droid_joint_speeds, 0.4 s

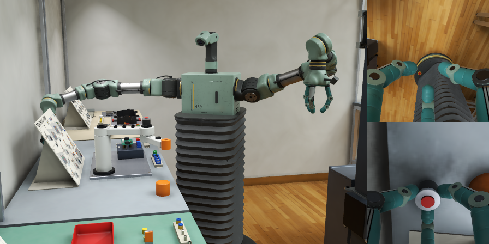R joints 96 76 -121 39 -95 90 16, 345 -762 24, 0 0 -100, -13 99 0, 28, tips 0 -23 146, 20 11 146, -18 10 146. L joints 145 67 -128 82 -122 134 -56, 420 517 298, 0 0 -100, 95 -31 0, 34, tips 0 25 147, 22 -13 147, -21 -12 147. Torso joints 334. Base. Camera 1975 530 522, -93 -33 -18, -33 94 -1

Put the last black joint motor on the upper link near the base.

[0.03, 0.01, 0.00, 0.05, -0.03, 0.00, 0.03, 0.91, 0.000, 0.000, 0.000, 0.000, 0.000, 0.000, 0.000, 0.000, 0.000, 0.00, 0.00, 0.00, 0.00, 0.00, 0.00, 0.00, 0.76, 0.000, 0.000, 0.000, 0.000, 0.000, 0.000, 0.000, 0.000, 0.000, 0.000, 0.000, 0.000, 0.000]
